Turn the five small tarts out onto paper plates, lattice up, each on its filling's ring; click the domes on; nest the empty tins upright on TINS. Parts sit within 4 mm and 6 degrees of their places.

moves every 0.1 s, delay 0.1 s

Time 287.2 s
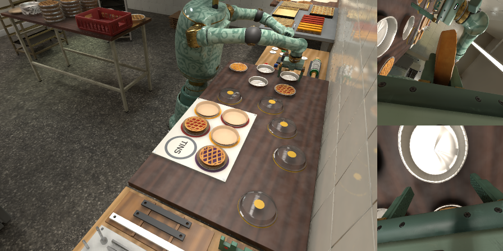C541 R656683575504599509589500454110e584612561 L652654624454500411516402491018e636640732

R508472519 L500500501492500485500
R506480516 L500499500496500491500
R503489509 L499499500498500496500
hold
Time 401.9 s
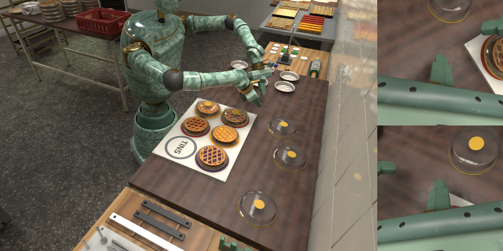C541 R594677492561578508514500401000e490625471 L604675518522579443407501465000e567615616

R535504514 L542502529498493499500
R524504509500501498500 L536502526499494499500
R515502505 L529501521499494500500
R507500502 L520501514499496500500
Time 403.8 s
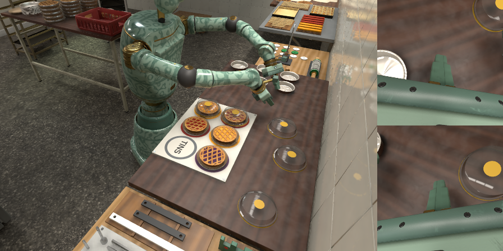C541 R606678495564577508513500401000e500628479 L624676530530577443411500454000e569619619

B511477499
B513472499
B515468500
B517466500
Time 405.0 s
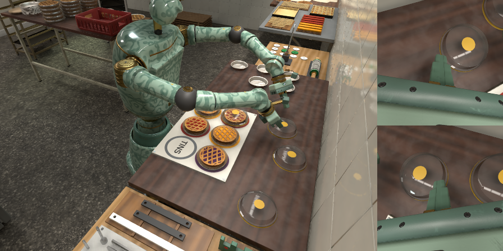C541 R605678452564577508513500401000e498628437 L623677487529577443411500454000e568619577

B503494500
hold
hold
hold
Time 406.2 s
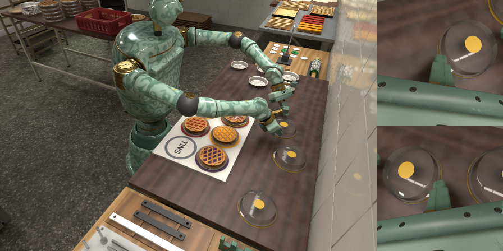C541 R606689452564577508513500401000e500635440 L623687485529577443411500454000e568626574

R502502505 L497502495
R502500505 L497500495
R501499505 L497499496
L497499497499500500500
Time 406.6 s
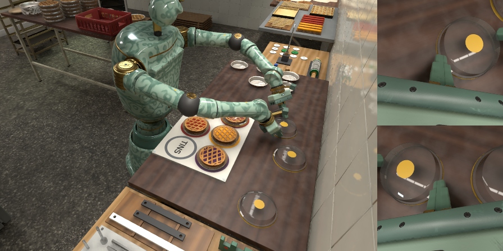C541 R607690453564577507512500401000e501635441 L623689483530577443411501454000e568626573

L497499497
hold
hold
R500497503 L497497497
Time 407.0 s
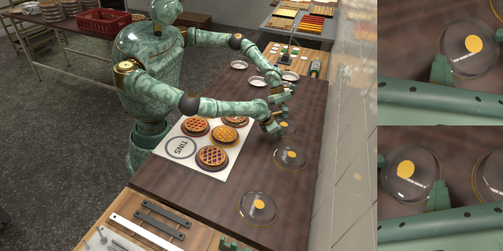C541 R607690453564577507512499401000e501635441 L623689483530577443412500453000e568626573

R500494503 L497494497
R498489500501498500500 L495488496500500500500
R496483497 L492483493500499500500
R492476492500497499500 L487477488499498500500
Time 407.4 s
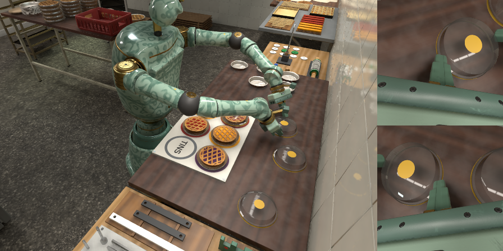C541 R606687452563577508513500401000e500633439 L621685482531577444412501452000e568623573

R488473487500495499500 L482473484499497500500
R483473481500494500500 L476473479500495500500
R479475476501493500500 L471476474500494500500
R477481472501492499500 L468481470500494500500
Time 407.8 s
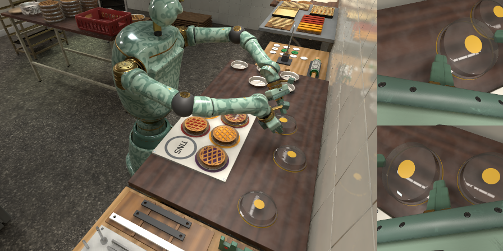C541 R600676443563577513521500402000e493628429 L612674474535577446416501446000e566613568

R476488470500491500500 L465487469499493501500
R475494468500491500500 L464493468499492500500
R474498468500491500500 L463497467500492500500
R473501467500491500500 L462501466500492500500e480492462
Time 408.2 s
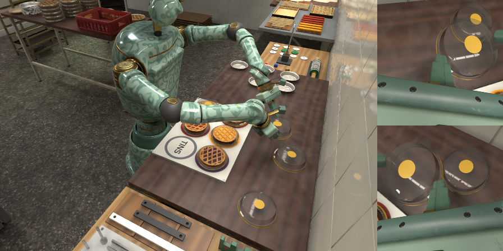C541 R589674429561577520532499405000e483628420 L598671461541577451423500437000e560607556

R474501468501491500500 L464502467499492500500e478494462
R477501472501492500500 L467501470499493500500e479498468
R480501477500493500500 L472500475500494500500
R486500484500495500500 L480499482500496500500
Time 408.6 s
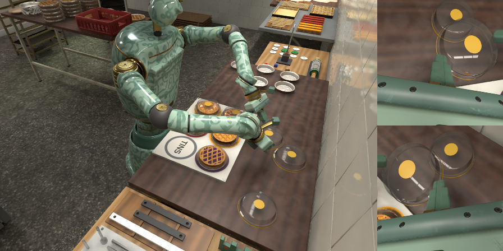C541 R579674417558577527543500410000e476629415 L584672449546577456430500428000e551606542

R490499490500497500500 L486499488499498500500
R495499496500498500500 L493499494499499500500
hold
hold
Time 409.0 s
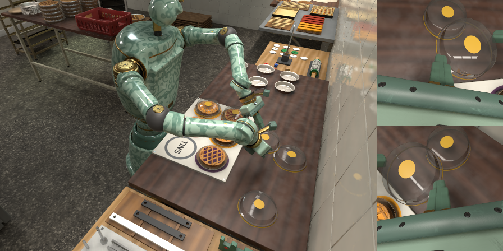C541 R576675414557577529546500411000e474630414 L581672446547577456432500427000e548606539

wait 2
B499500500
B497500500
B496500500
B495500500
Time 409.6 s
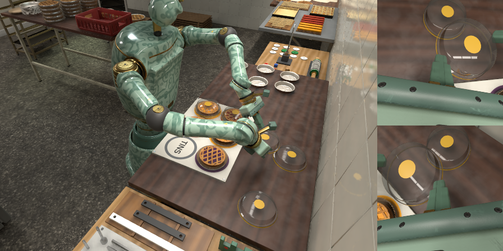C541 R576675414557577529546500411000e473630414 L580673447547577456432500427000e547606539

B494500500
B493500501
B492501501
B491501500
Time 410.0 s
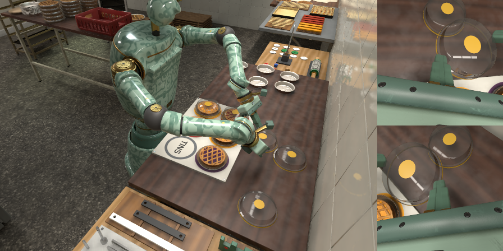C541 R573675415557577529546500411000e471630416 L578672448547577456432500427000e545606541

B491500500
B490500501
B490500501
B489500500
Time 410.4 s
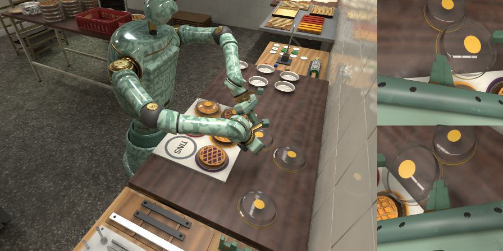C541 R570675418557577529546500411000e467630418 L574673450547577456432500427000e541606543

L499499500 B489500500
B490501500
B490501500
B491500500
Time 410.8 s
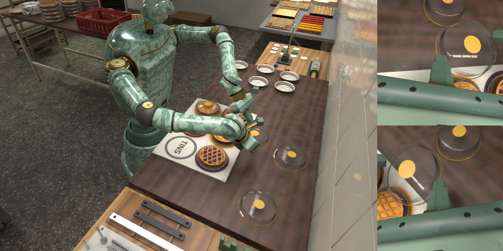C541 R566674420557577529546500411000e463630420 L570672453547577456432500427000e537606545

B491500501
B492500501
B493500500
B494500500
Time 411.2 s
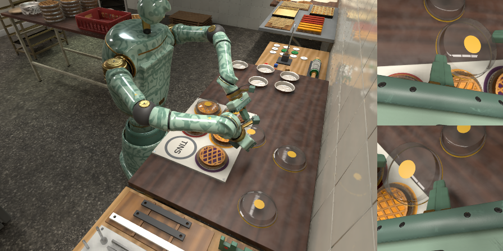C541 R563674422557577529546500411000e461630422 L567672455547577456432500426000e534606547

B495501500
B496500500
B497500500
hold
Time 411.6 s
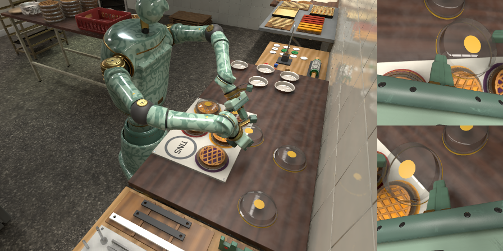C541 R561674423557577529546500411000e459630423 L565672456547577456432500426000e532606548

B494500500
B482501501
B466501502
B455502501
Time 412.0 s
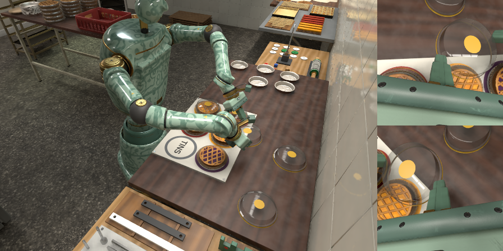C541 R558676426557577530546500411000e453630427 L562673458547577457433500426000e526606552

B452502500
B459502501
B472501502
hold
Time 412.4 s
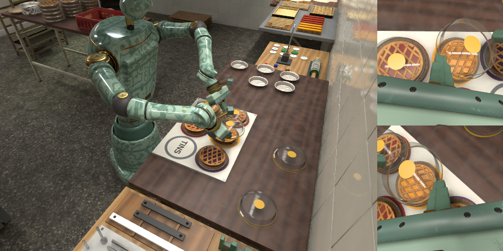C541 R540674436557577530547499411000e438630436 L544672469548576457433500426000e511606561

hold
hold
hold
hold
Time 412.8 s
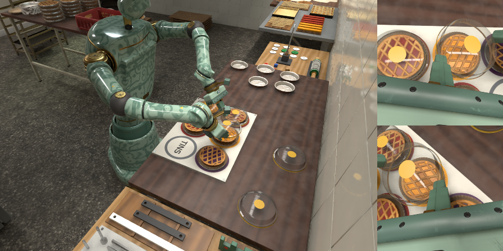C541 R540675436557577530547500412000e438630436 L544673469547577457433500426000e511606561

hold
hold
hold
hold
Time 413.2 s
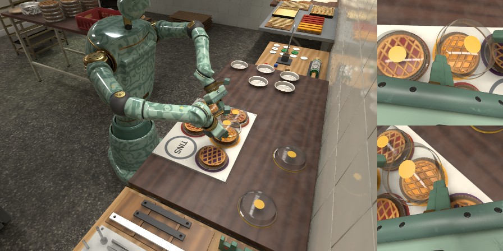C541 R540675436557577530547500412000e438630436 L544672469547577457433500426000e510606561

R499499501
hold
R500500500 L500500500
R499504500 L499504500
R499509500 L498509500
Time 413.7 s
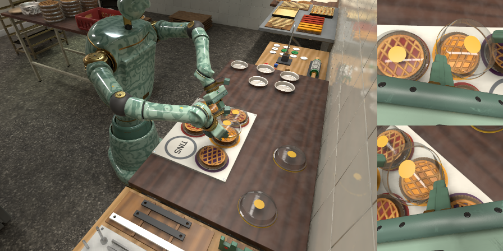C541 R540675436557577530547500412000e438630436 L544673469547577457433500426000e510607561

R498515499 L498515499
R498519499 L498519498
R499516499 L499517499
R500512501500500500500 L499512499
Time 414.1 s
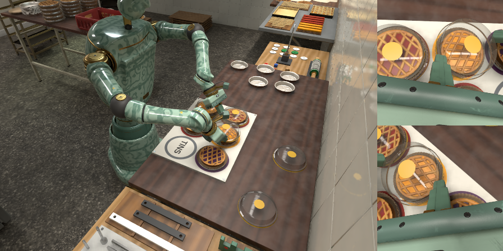C541 R539682435557577530547500412000e438634436 L543680469547577457433500426000e511611560

R500506503 L499507499e502510500
R500503503 L499503500e504509502
R500501502 L499502501
R500501499 L499502503
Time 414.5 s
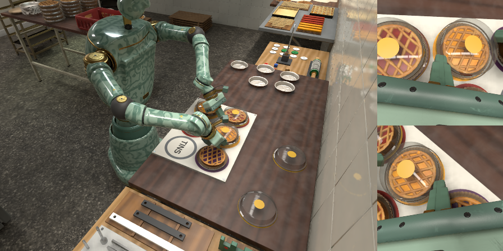C541 R539685435557577529546499411000e438635436 L543682469548576457433500426000e512614560

R499499497 L500501505
R499497495 L501499506
R499497496
L499498502
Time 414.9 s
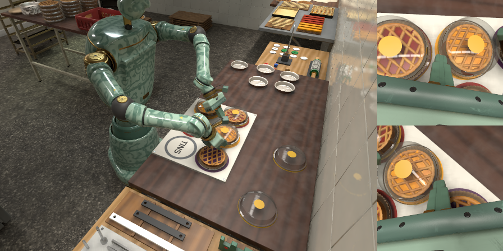C541 R539684433557577530547500412000e438635436 L544682471547577456433500426000e513613562

L499499501
hold
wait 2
R499496500 L500496501
R500492501 L500492500
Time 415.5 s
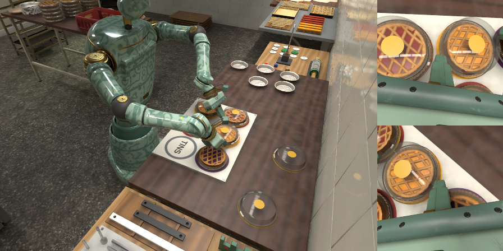C541 R539684433557577530547500412000e438635436 L543682471547577457433500426000e513612562

R500487503499498501500 L499488497501502501500
R501486507499496502500 L499487494502504501500
R502489513498493503500 L500490488503507502500
R503494517497490504500 L500495484504510503500
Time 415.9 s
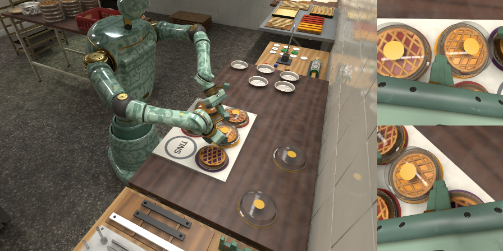C541 R539679435554578531550500414000e441631438 L543677469545578456430500429000e512612561

R504498517497491504500 L500500483503510504500
R503501516498493503500 L500503485502507503500
R502504511 L499505490501504501500
R501507506 L499507494
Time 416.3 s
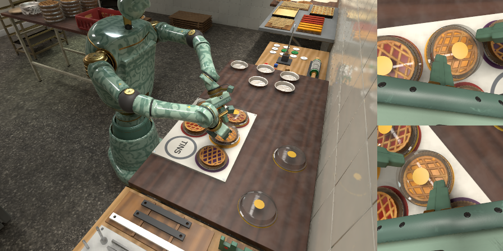C541 R541679442546582535561500420000e446630441 L543678462535582455421500438000e508618556

R500508503 L500508498
R500510502 L500510499
R500512502 L500512498
R501512502 L500512498
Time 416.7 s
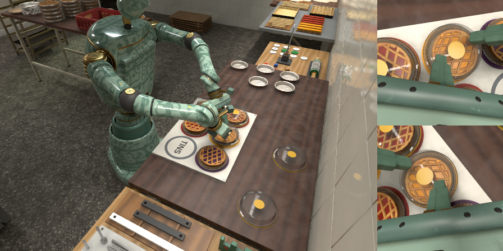C541 R541680443547581534560499420000e446631441 L543679461536581454421500439000e508620555

L500513498
R501512502
hold
hold
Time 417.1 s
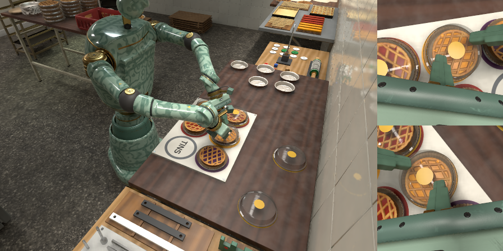C541 R541680443548581534560498420000e446631441 L543679461536581454421500439000e508620555

R500510502 L500511498
R500508502 L500508498
R500503501 L500502498
R499497501 L501497499501501501500
R497489500501503500500 L506493502501503501500
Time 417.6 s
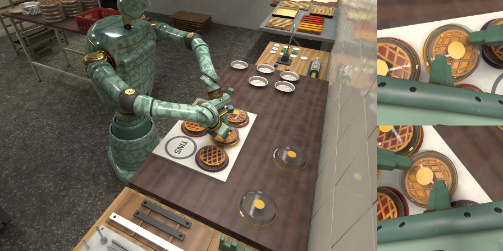C541 R541680443546582534560499420000e445630441 L543679461535582455421500439000e508619555

R494480499501508498500 L512490508501506501500
R490479496501515496500 L516494512502508501500
R486484494502520495500 L519501513502509502500
R484494492503524494500 L517506509502508502500
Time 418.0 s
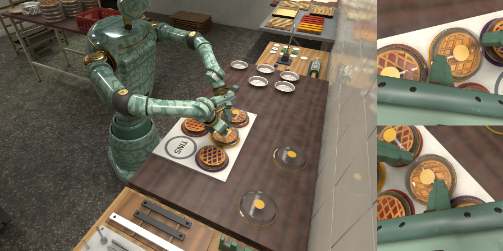C541 R538673442555579527546498411000e434628433 L549676464529584454415500447000e511620558

R483504492504526493500 L512506507502506501500
R484512494504523493500 L505503504501504500500
R487515496503518495500
R492515498502511497500
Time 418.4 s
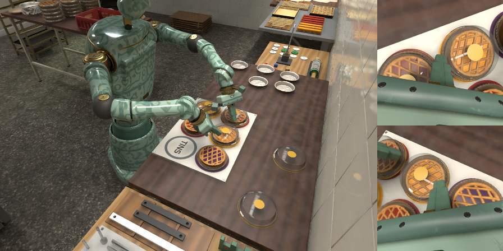C541 R531676438568572508513499401000e421630428 L554678467524585453411500454000e511623558

R495511498501507498500
R497507499
hold
hold
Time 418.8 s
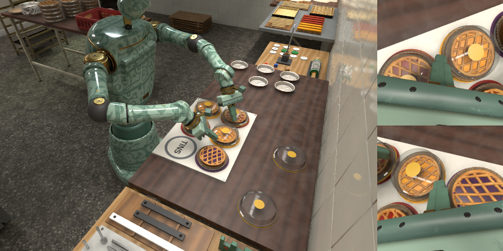C541 R530680438571571503504500400000e419631428 L554678467524585453411500454000e511623558

hold
R500503501 L499503500
R500507501 L498507499
R500511502 L497510498
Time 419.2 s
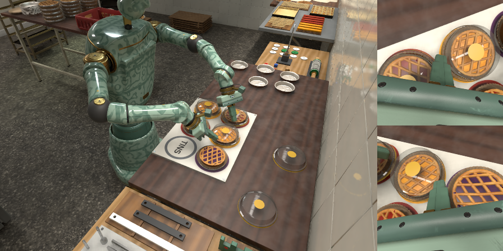C541 R530681438571571503504500400000e420632428 L554680466524585453411500454000e511624558

R500512502501500500500 L497510498
R502509503 L497508497
R503504504 L496504497
R502501504 L496501497
